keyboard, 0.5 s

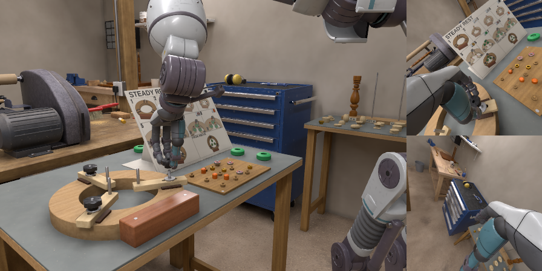R 533 -200 1516, 0 100 0, -5 0 100, 119, tips 21 -14 152, 30 130 154, 6 130 155. L -92 261 800, -1 100 1, 54 1 -84, 30, tips 22 -32 153, 33 -82 155, 9 -83 155. Base. Camera 373, 0 24 97, 100 0 0

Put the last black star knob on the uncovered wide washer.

L> d1 f7 w1 x14
